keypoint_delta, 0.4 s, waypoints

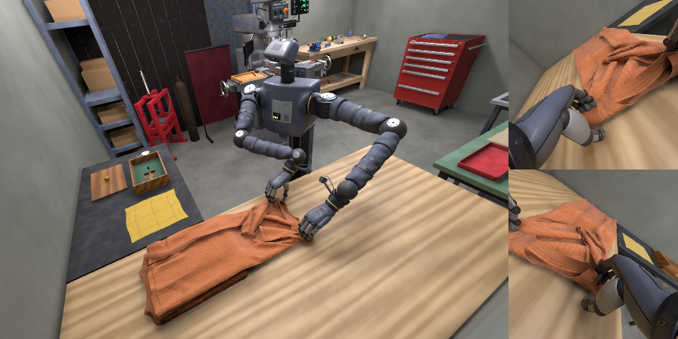R 41 755 774, -11 97 -20, -85 -19 -48, 47, tips 15 16 124, 21 78 125, 4 78 125, -12 78 122, -28 81 110. L 145 754 594, -23 97 2, 86 20 48, 47, tips 15 -16 125, 21 -78 126, 4 -77 125, -12 -78 122, -28 -80 109. Base. Camera 1576, -6 59 81, 100 10 0

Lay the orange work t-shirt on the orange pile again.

R499503500490498494509502505t500505500i500493500m500493500r500494500l500496500 L500501499488496495511502507t500494500i500509500m500507501r500506500l500505500 B500500500
